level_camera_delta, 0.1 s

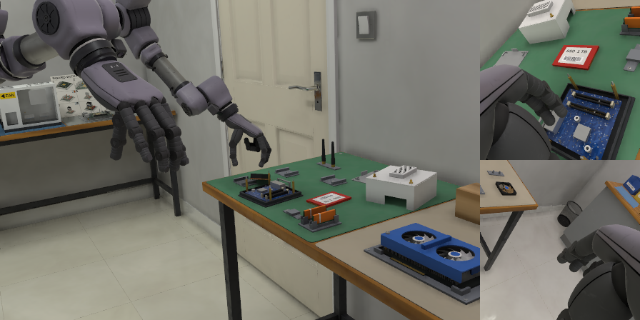R -146 172 693, 0 100 0, 85 0 -53, 96, tips 15 -12 123, 26 105 124, 5 106 125, -16 106 122, -40 102 103. L -2 378 1369, -8 99 -12, -99 -7 9, 58, tips 15 -10 124, 24 -83 125, 5 -84 125, -11 -40 66, -27 -38 60. Base. Camera 475, -2 26 96, 100 7 0

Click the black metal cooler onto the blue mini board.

R500500500t500500500 L511501534497466506501t500500500i500500500m500500500r500500500l500500500 B500500500
